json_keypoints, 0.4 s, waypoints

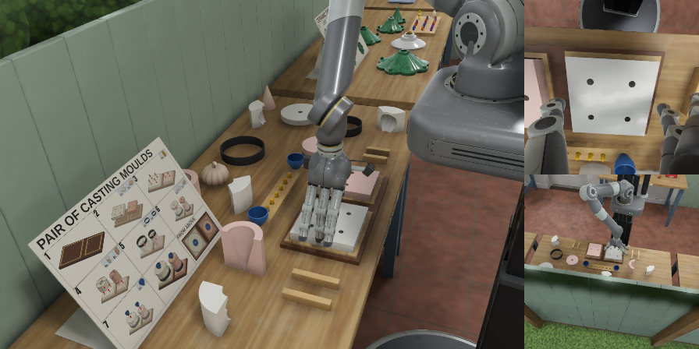R 357 12 890, 0 -2 -100, -11 99 -2, 152, tips 0 -93 176, 30 124 157, 0 91 178, -30 122 159. Base. Camera 1 896 1619, 44 -72 -54, -87 -49 -7
{"arm": {"points": [357.4, 14.4, 1009.7, 366.2, -73.3, 891.1, 347.4, 97.9, 888.3], "thumb": [0.0, -93.1, 175.8], "index": [30.3, 123.8, 157.5], "middle": [0.0, 91.3, 178.0], "ring": [-30.3, 122.5, 158.9]}, "base": [0.0, 0.0, 0.000]}

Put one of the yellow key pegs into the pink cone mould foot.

{"arm": {"points": [358.3, 13.1, 1014.4, 366.2, -66.5, 895.7, 349.2, 88.6, 893.1], "thumb": [0.0, -80.1, 176.2], "index": [30.3, 124.8, 156.8], "middle": [0.0, 77.8, 178.4], "ring": [-30.3, 124.3, 157.0]}}
